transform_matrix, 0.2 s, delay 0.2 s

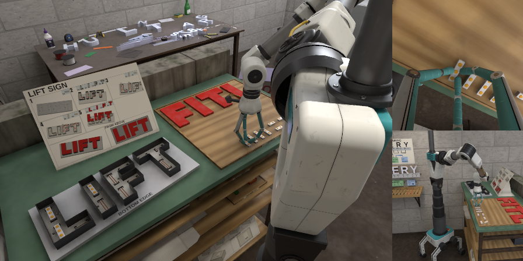R 142 -470 883, 0 0 -100, -62 -78 0, 13, tips 0 -15 199, 9 6 199, -10 7 199. Base. Camera 98 352 1549, 23 -76 -60, -96 -27 -3
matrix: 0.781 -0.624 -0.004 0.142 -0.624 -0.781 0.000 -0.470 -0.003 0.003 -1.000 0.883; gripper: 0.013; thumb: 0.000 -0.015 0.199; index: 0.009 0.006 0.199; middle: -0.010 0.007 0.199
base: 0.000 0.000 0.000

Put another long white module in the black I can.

matrix: 0.781 -0.624 -0.004 0.143 -0.624 -0.782 0.000 -0.471 -0.003 0.002 -1.000 0.885; gripper: 0.000; thumb: 0.000 -0.005 0.197; index: 0.000 0.000 0.196; middle: -0.002 0.001 0.196
